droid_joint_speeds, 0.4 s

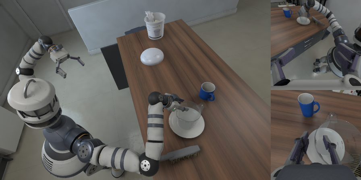R joints 126 77 86 101 63 88 -126, 461 -510 122, 53 -42 -74, -58 -82 5, 46. L joints 152 48 81 91 -15 -79 153, 296 75 330, -12 -81 -58, -97 -2 23, 120. Torso joints 429. Camera 40 -602 826, 44 44 -78, 52 -83 -17

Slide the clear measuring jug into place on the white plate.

[0.17, 0.01, 0.08, 0.15, 0.09, 0.27, 0.03, 0.62, 0.00, 0.00, 0.00, 0.00, 0.00, 0.00, 0.00, 0.00, 0.000]
